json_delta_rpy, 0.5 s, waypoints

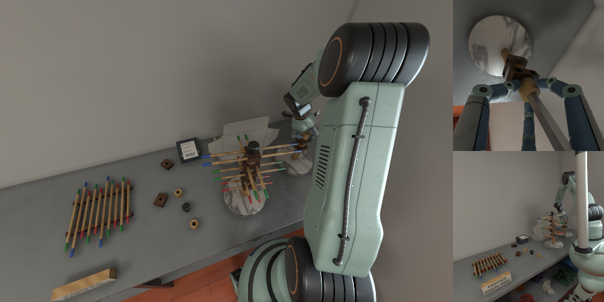R 422 -377 211, -5 -49 -87, -11 -86 49, 34, tips 0 -23 145, 22 12 146, -22 14 147. Base. Head -22 50. Camera 39 181 766, 59 -24 -77, -38 -93 0

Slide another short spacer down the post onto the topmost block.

{"arm": {"position": {"x": 1.3, "y": 5.6, "z": 17.3}, "rotation": {"roll": -0.1, "pitch": 0.0, "yaw": 0.0}, "grip": 0.33, "thumb": {"thumb_x": 0.0, "thumb_y": -10.5, "thumb_z": 2.1}, "index": {"index_x": 5.1, "index_y": 3.0, "index_z": 1.0}, "middle": {"middle_x": -4.0, "middle_y": 1.0, "middle_z": 0.0}}, "base": {"forward": 0.1, "left": 0.0, "turn_left": 0.0}}
